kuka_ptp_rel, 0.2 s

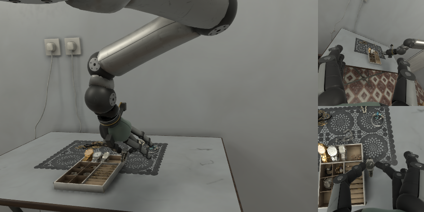R joints 93 76 -116 114 -64 -43 -101, 491 -509 84, 38 -42 -82, -71 -71 4, 22, tips 0 -21 145, 23 82 142, 0 18 147, -23 82 142. L joints 110 57 -131 137 14 -17 -163, 488 0 326, 49 -84 -24, -74 -54 40, 126, tips 0 76 145, 23 -74 147, 0 -74 147, -23 -74 147. Torso joints 702. Camera -135 -221 359, 81 -55 -19, -57 -82 -3

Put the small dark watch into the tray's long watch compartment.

R: PTP_REL {A1 -1.18, A2 -5.09, A3 1.13, A4 -6.83, A5 1.98, A6 1.83, A7 -1.92}
R: GRIP(6.9)
